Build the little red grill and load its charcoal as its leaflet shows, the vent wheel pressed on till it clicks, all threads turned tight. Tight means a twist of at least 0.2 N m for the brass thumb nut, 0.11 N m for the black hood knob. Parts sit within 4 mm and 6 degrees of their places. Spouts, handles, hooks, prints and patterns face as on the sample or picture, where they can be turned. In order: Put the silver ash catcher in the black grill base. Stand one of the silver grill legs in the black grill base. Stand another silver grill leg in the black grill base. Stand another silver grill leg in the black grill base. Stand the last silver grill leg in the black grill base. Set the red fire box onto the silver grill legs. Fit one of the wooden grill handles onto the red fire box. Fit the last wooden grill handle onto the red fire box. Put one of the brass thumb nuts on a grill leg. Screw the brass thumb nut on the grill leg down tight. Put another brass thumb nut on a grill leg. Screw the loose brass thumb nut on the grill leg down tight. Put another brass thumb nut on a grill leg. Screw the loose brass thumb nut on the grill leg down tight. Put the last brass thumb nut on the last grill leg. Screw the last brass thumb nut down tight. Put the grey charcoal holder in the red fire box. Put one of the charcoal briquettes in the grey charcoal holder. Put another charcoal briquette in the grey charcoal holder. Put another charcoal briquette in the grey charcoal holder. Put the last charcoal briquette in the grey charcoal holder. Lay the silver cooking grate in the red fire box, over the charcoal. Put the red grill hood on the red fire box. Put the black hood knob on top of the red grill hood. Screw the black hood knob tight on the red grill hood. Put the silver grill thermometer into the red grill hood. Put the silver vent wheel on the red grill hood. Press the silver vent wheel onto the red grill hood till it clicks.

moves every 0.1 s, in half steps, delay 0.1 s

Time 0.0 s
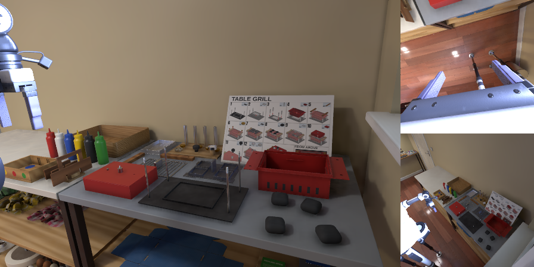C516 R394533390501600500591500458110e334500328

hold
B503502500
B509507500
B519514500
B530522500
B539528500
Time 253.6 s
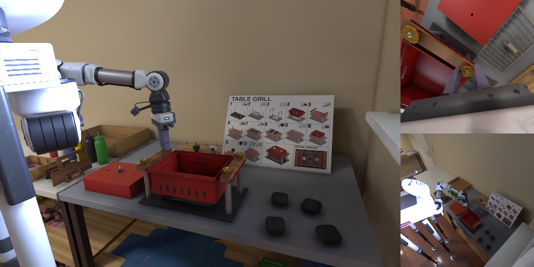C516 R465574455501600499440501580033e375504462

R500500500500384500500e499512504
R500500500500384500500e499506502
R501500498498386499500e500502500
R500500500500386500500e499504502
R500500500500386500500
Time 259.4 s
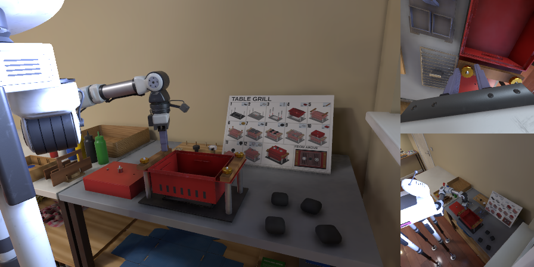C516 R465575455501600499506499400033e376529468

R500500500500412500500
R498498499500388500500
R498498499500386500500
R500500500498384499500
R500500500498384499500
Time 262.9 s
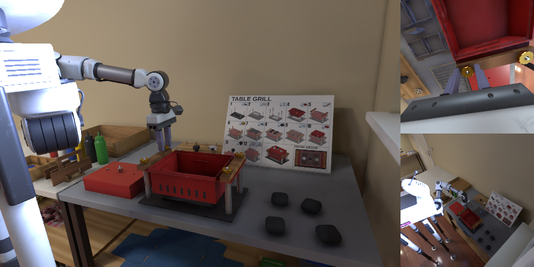C516 R465574455501600499455500410033e376498460

hold
hold
hold
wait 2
R500500500500544500500
R500500500500588500500
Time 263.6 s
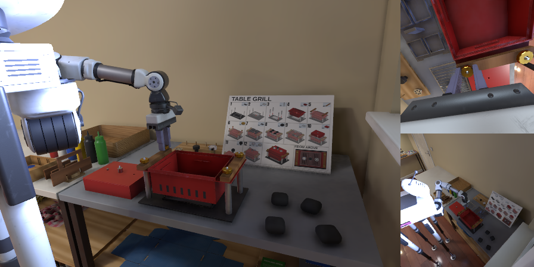C516 R465575455501600499454500411026e376499460

R500500500500612500500e494548517
R500500500502614501500
R500500500500614500500
R500500500501614498500
R500500500501614498500
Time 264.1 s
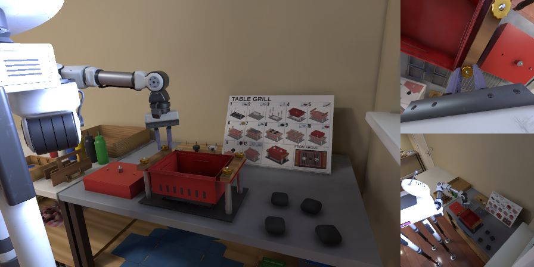C516 R465574455501600499401501486026e375508463

R499500502500614500500
R499500502500614500500
R501500503501614498500e499540508
R502500501501614498500
R502500501501614498500
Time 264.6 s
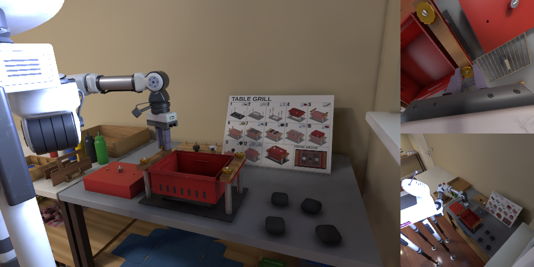C516 R465574455501600499434501575026e375516465

R502500501501614498500
R502500501500614500500
R502500501500614500500
R502502501500616500500e506532506
R502502501501616498500
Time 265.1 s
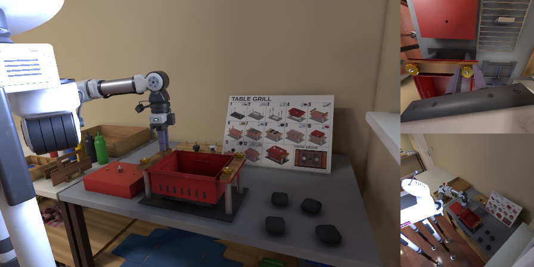C516 R465574456500600499535501594026e375525467

R502502501499614497500
R502502501500614500500
R502500501500614500500e500492500
R501502498500614500500
R501502498500614500500
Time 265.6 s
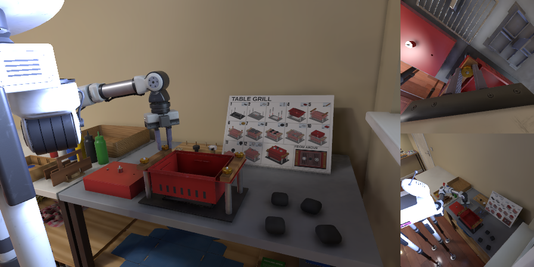C516 R465575456501600499597500522026e376527468

R501502498500614500500
R501502498500614500500e498494499
R501502498500614500500e497476497
R501502498500616500500
R501502498500616500500
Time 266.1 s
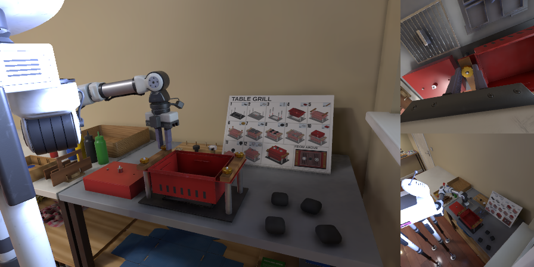C516 R465575456501600500579499439026e376527468

R501502498500612500500
R501502498500594500500
R500502500500572500510
R500502500500542500507
hold
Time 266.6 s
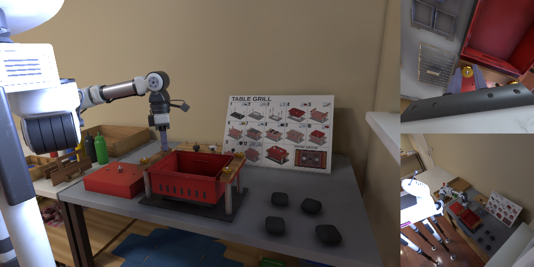C516 R465575455501600500509500400026e377531468

hold
hold
hold
hold
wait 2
R500498500500456500500
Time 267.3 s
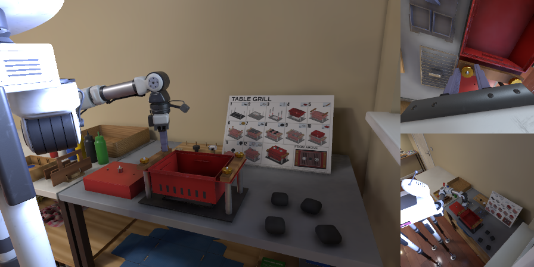C516 R465575456501600500508500400033e377531468

R500498500500412500500
R500500500500388500500
R500500500498386499500
R500500500498384499500
R500500500500384500500
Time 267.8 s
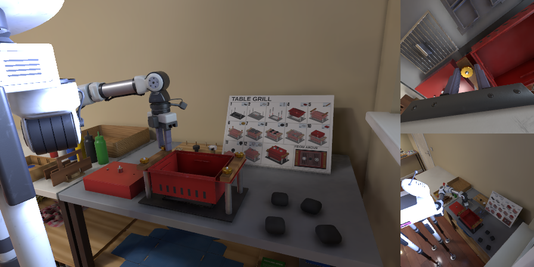C516 R465575455501600499582499442033e376526467

R500500500500386500500
R500500500500386500500
R500500500500386500500
R500500500500386500500
R500500500500386500500
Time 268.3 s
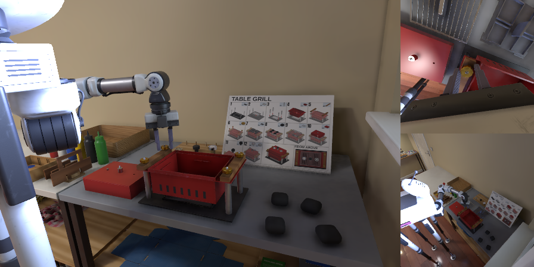C516 R465575455501600499593500536033e375519466

R500500500498386499500
R500500500498386499500
R500498500500384500500
R500498500500384500500
R500500500500386500500
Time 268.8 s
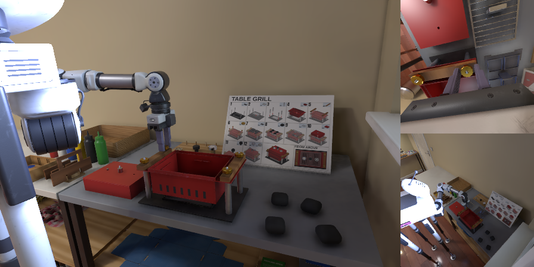C516 R465575455501600499520501598033e375510464

R500500500500386500500
R500500500500386500500
R500500500500386500500e499488496
R500500500500386500500e497504501
R500500500500386500500
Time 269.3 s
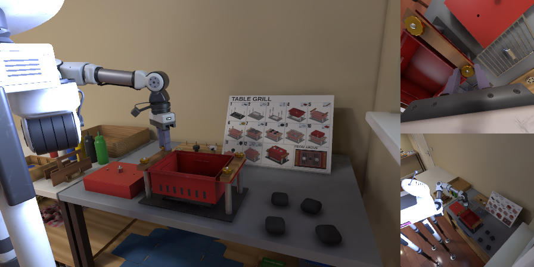C516 R465575455501600499430501571033e375505462

R500500500500386500500e499506502
R501500498500384500500e497508503
R500500500498384499500e500502500
R500500500500386500500e500500500
R500500500500386500500
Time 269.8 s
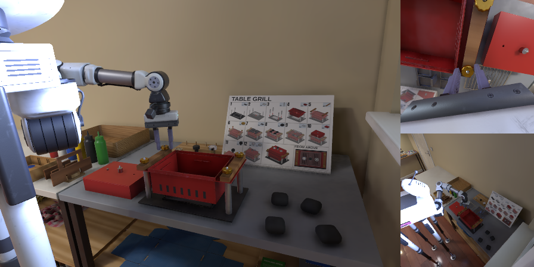C516 R465575456501600499401501490033e375505462

R500500500500386500500e502482494
R499500502500388500500e501488496
R500500500500404500500e499508504
R501500498500428500500
R500500500500460500500
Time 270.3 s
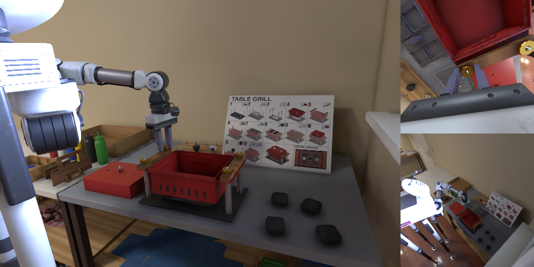C516 R465575455501600500447500415033e375504462

R500500500500484500500
hold
R500500500500500500467
hold
hold
hold
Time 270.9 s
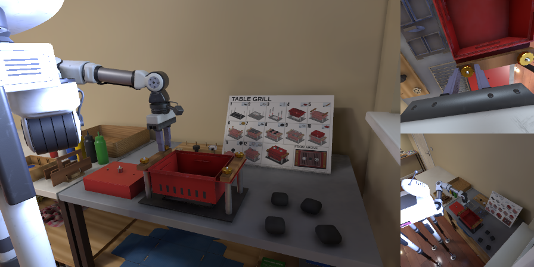C516 R465575455501600500457500410026e375503462

hold
hold
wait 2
R500500500500544500500
R500500500500588500500e496536511
R500500500500614500500
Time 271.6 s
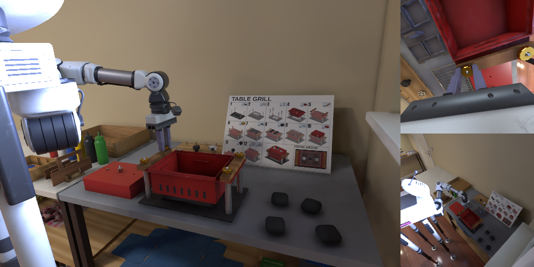C516 R465575455501600500442500419025e375503462

R500500500500614500500
R500500500500616500500
R500500500500616500500
R500500500500616500500e503540510
R500500500500614500500
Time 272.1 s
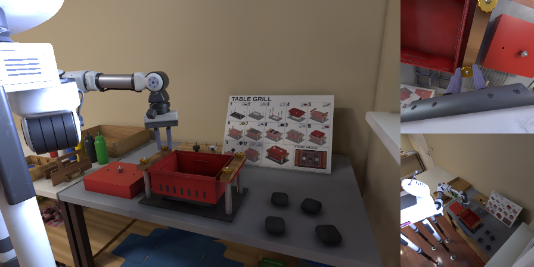C516 R465575455501600499400501505025e374513465

R500500500500614500500
R500500500500614500500
R500500500500616500500
R500500500500616500500
R500502500500616500500
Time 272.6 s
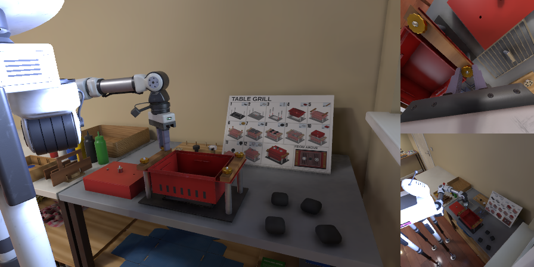C516 R465575455501600499449501586025e375521466

R500502500501614498500e505530504
R502502501501614498500
R502502501501616498500
R500502500500616500500
R502502501500616500500e502496501
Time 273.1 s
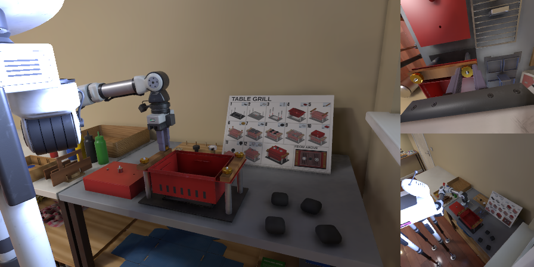C516 R465575456501600499545501589025e376528468

R500502500501614498500
R500502500501614498500
R500502500500616500500
R500502500500616500500e498492499
R503502499501616498500e497478497
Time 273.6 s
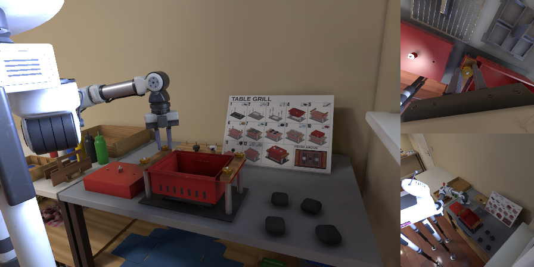C516 R465575456501600499599499511025e376530468

R500502500501614498500
R500502500501614498500
R501502498500616500500
R501502498500616500500e502498501
R501502498500612500500e496486499
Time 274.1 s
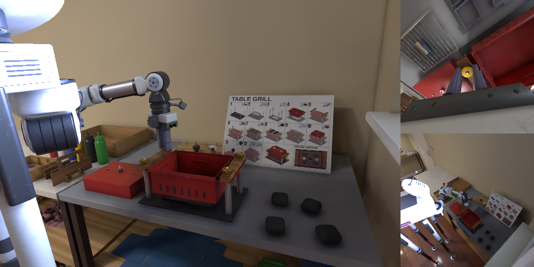C516 R465575456501600499556499417025e376529468

R500502500500596500500
R500500500500574500510
R500500500500542500508
hold
hold
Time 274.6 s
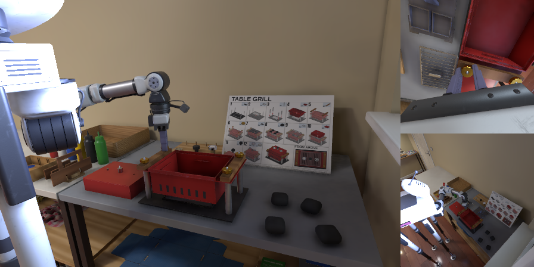C516 R465575455500600499506499400025e376529468

hold
hold
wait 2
R500500500500456500500
R500500500500412500500
R500500500500388500500
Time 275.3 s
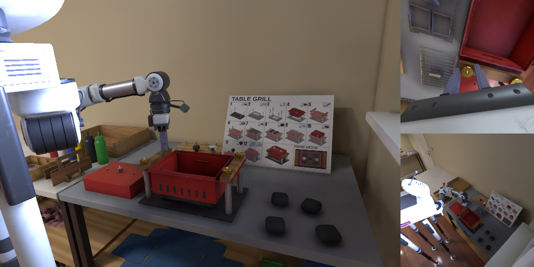C516 R465575455501600499515499401033e376528468

R500500500500386500500
R500500500500386500500
R500500500500386500500
R500500500500386500500
R500500500500384500500
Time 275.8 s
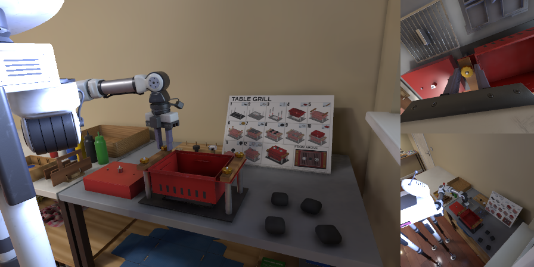C516 R465575455501600499590499457033e375522467

R500500500500384500500
R500500500500386500500
R500500500500386500500
R500500500501386498500
R500500500500386500500
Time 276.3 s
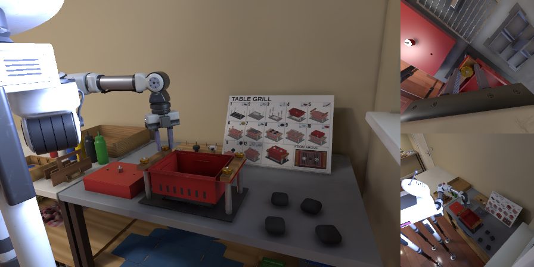C516 R465575455500600499580500560033e375513465

R500500500498386499500e500458487
R500498500498384499500
R500498500500384500500
R500500500500386500500e501496498
R500500500500386500500e502504501
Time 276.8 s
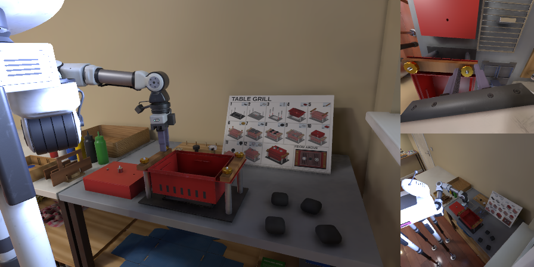C516 R465575455501600499503501600033e375504462

R500500500500386500500e498502499
R500500500500386500500e502502501
R501500498500386500500
R500500500500386500500e499504502
R500500500500386500500e499506502
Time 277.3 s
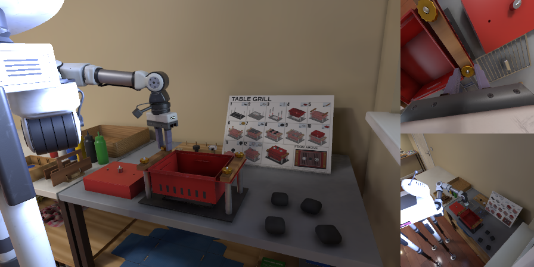C516 R465575455501600499413501550033e375504462

R500500500500384500500
R500500500500384500500e502502501
R500500500500386500500e499506502
R500500500498386499500
R499500502500388500500
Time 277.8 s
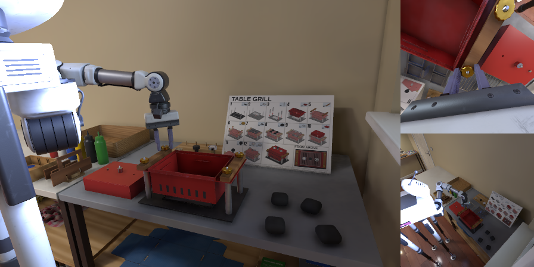C516 R465575455501600499407501463033e375505463

R500500500500404500500e503472491
R501500498500428500500e501510504
R500500500500460500500
R500500500500484500500
R500500500
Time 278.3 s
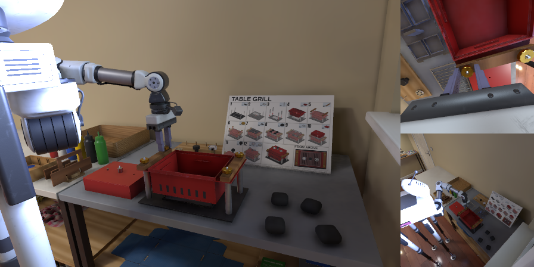C516 R465575455501600499454500411033e375503462

R500500500500500500467
hold
R500500500
hold
hold
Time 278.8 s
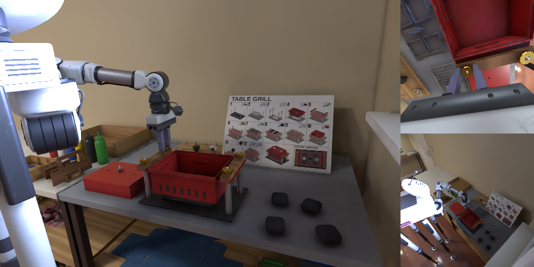C516 R465575455501600500455500410027e375503462

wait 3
R500500500500546500500e497524508
R500500500500592500500
R500500500500618500500
R500500500500620500500
R500500500500620500500e496544511
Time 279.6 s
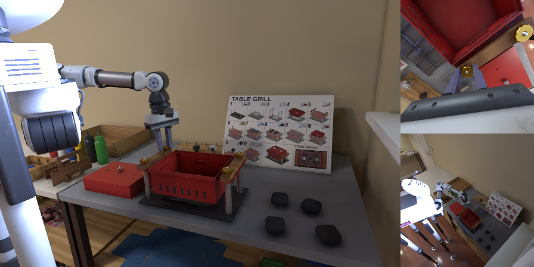C516 R465575455501600499413501452026e375510464

R500500500500620500500
R500500500500620500500
R500500500500620500500
R500500500500620500500
R500500500500620500500
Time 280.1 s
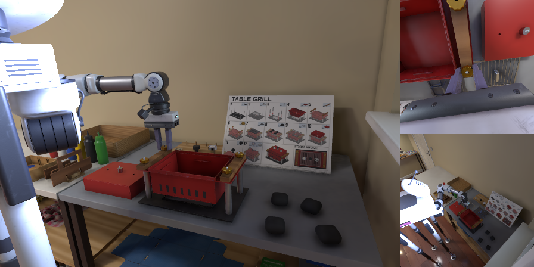C516 R465575455501600499409501541026e374517466

R500500500500620500500e502534507
R500502500500620500500
R500502500501620498500
R500502500501620498500
R500502500500620500500
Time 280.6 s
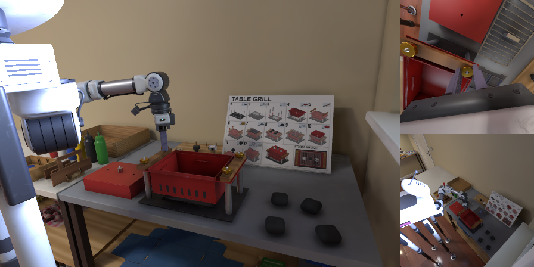C516 R465575455501600499499501600026e375526467

R500502500500620500500e507528505
R500502500500620500500e504504501
R500502500500620500500e498492499
R500502500500620500500
R500502500501620498500
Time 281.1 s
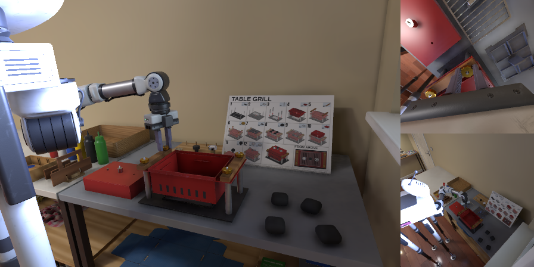C516 R465575456501600499580500560026e376528468

R500502500501620498500e500510500
R500502500501620498500e497486497
R500502500500620500500
R500502500500618500500
R500502500500604500500
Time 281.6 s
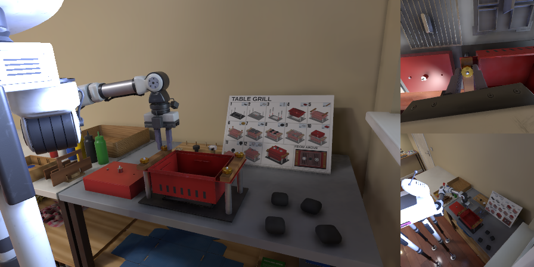C516 R465575456501600499593499463026e376528468

R500500500500580500500
R500500500500546500500
R500500500500520500500
hold
hold
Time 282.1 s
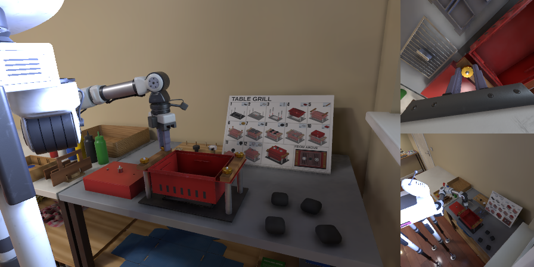C516 R465575456501600499558499419026e376531468

R500500500500542500500
R500500500500578500500
R500500500500568500500
hold
hold
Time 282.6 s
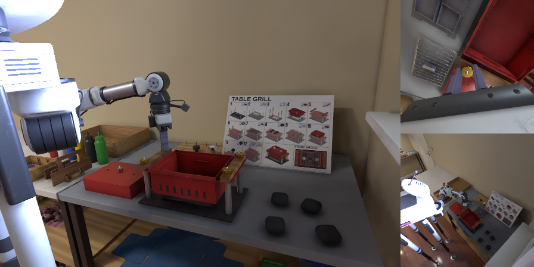C516 R465575455500600499525499403025e377532468

R500500500501502498500
hold
hold
R500500500500526500500
R500500500500546500500
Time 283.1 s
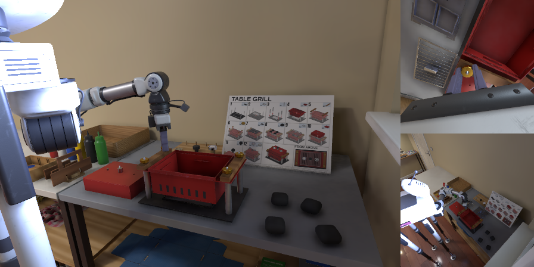C516 R465575455501600499523499403025e376533468

R500500500500540500500
hold
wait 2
R500500500500502500513
hold
hold
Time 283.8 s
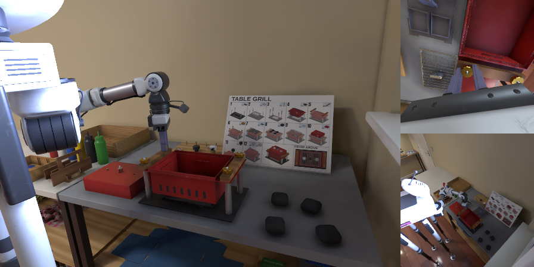C516 R465575455501600499503499400025e377534468

hold
hold
hold
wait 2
R500486500500496500500
R504472501500490500500e504460499
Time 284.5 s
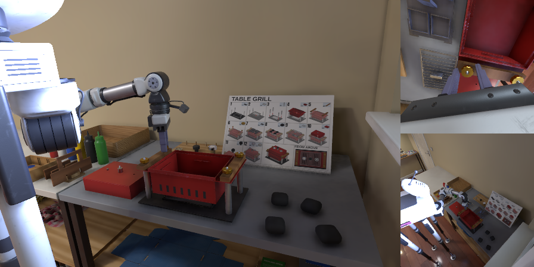C516 R465575455501600499502499400038e377534468

R518464509500480500500e512436502
R535468515500470500490e529440508
R549484522500464500500
R556500527500462500500
R558512528500462500500
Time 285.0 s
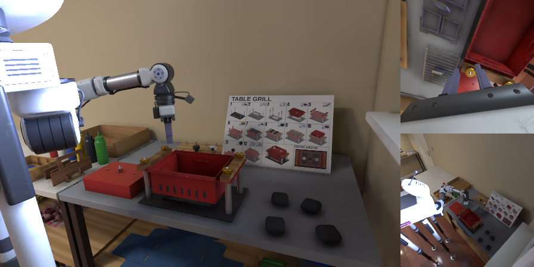C516 R471568458501600499521499402030e382523470

R558516528502460501500
R559522526502460501500
R556522527500460500500
R556524527500462500500
R554526526500462500500
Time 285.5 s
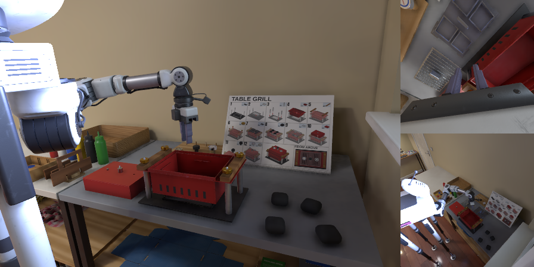C516 R486573465500600500553499415028e396521474

R557528525501462498500
R554528526501460498500
R552530525501460498500
R551532525500462500500
R544536520500464500500
